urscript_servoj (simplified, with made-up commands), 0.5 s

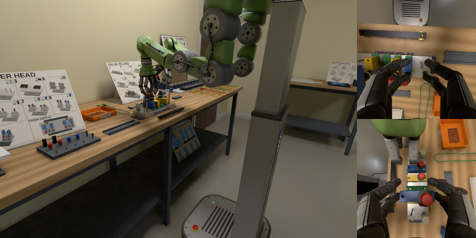R joints -7 3 67 50 151 149 141, 537 -16 178, -1 50 -87, 100 1 -1, 55, tips 18 -39 147, 18 31 146, -18 44 147, -18 -43 147. L joints -12 -2 91 20 118 153 40, 506 98 141, -12 -2 -99, -2 100 -1, 30, tips 18 24 147, 18 -22 146, -18 -22 146, -18 22 146. Torso joints 730. Base. Camera -239 965 397, 50 -80 -34, -84 -55 4
right: servoj([-0.1228, 0.0449, 1.1762, 0.8789, 2.6429, 2.6027, 2.4559])
right: rq_move(144)
right: set_thumb([0.018, -0.039, 0.147])
right: set_index([0.018, 0.031, 0.146])
right: set_middle([-0.018, 0.044, 0.147])
right: set_ring([-0.018, -0.043, 0.147])
left: servoj([-0.2079, -0.0396, 1.5886, 0.3404, 2.0606, 2.6749, 0.6917])
left: rq_move(195)
left: set_thumb([0.018, 0.024, 0.147])
left: set_index([0.018, -0.022, 0.146])
left: set_middle([-0.018, -0.022, 0.146])
left: set_ring([-0.018, 0.022, 0.146])
set_torso([0.730])
set_base([0.000, 0.000, 0.0000])

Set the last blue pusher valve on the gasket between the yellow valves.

right: servoj([-0.1444, -0.0176, 1.0993, 0.8619, 2.8378, 2.3029, 2.6122])
right: rq_move(145)
right: set_thumb([0.018, -0.040, 0.147])
right: set_index([0.018, 0.032, 0.146])
right: set_middle([-0.018, 0.032, 0.146])
right: set_ring([-0.018, -0.032, 0.146])
left: servoj([-0.1214, -0.4832, 1.6915, 0.7510, 2.1026, 2.5677, -0.3353])
left: rq_move(190)
left: set_thumb([0.018, 0.023, 0.147])
left: set_index([0.018, -0.024, 0.146])
left: set_middle([-0.018, -0.024, 0.147])
left: set_ring([-0.018, 0.024, 0.146])
set_torso([0.727])
